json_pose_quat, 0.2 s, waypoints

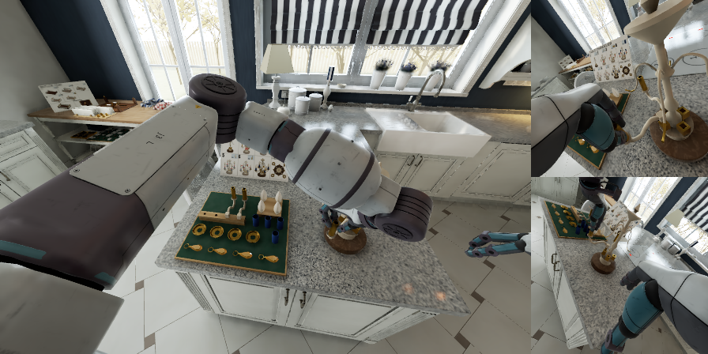R 429 -520 244, 0 -1 -100, 77 64 -1, 119, tips 21 -14 152, 30 130 154, 6 130 154. L 524 -136 202, 8 -1 -100, -71 -70 -5, 9, tips 21 -44 153, 29 -71 154, 5 -75 154. Base. Head 13 40. Camera 128 19 697, 75 17 -64, 22 -98 0
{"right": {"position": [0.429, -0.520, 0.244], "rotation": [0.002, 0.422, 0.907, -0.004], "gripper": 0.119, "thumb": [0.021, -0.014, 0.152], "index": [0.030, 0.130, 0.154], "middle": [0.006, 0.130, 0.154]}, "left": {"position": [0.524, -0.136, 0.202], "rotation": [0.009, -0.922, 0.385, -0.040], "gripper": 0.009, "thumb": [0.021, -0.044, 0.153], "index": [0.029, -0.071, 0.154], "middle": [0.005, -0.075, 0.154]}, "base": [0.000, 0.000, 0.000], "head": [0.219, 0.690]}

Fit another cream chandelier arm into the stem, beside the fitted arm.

{"right": {"position": [0.429, -0.521, 0.244], "middle": [0.006, 0.130, 0.155]}, "left": {"position": [0.524, -0.136, 0.197], "rotation": [0.009, -0.922, 0.385, -0.041], "gripper": 0.000, "thumb": [0.023, -0.062, 0.146], "index": [0.029, -0.060, 0.150], "middle": [0.006, -0.066, 0.150]}, "head": [0.217, 0.690]}
